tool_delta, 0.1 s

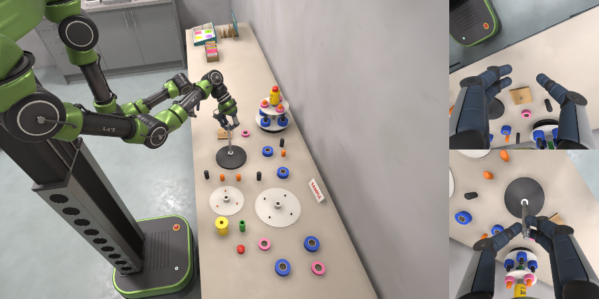R -40 828 908, 0 100 1, -80 -1 59, 2, tips 0 -11 144, 12 9 145, -12 6 146. L -226 911 1138, 0 100 0, 35 0 93, 40, tips 0 29 145, 12 -28 146, -12 -28 146. Base. Camera 1044, -5 73 68, 100 7 0

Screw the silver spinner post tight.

R501501499501500571498t500507497i500493497m500493497 L500500500500500500501t500500500i500500500m500500500 B500500500
